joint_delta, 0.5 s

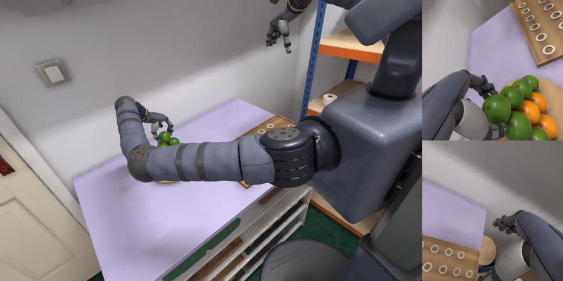R joints 118 27 -76 99 -96 101 -109, 500 -60 453, 0 0 -100, 100 0 0, 96, tips 15 -12 123, 21 106 124, 4 106 125, -13 107 122, -28 104 102. L joints 74 60 -66 62 110 -77 -63, 596 424 166, 0 1 -100, -50 87 1, 44, tips 15 -17 125, 24 -77 125, 6 -76 125, -10 -43 56, -22 -42 51. Torso joints 662. Base. Camera -197 464 706, 75 -23 -62, -38 -92 -11

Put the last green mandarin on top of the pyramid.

R500500500501500500500500 L509501503503497490508512t500507500i500495500m500495500r500502504l500501503 B500500500
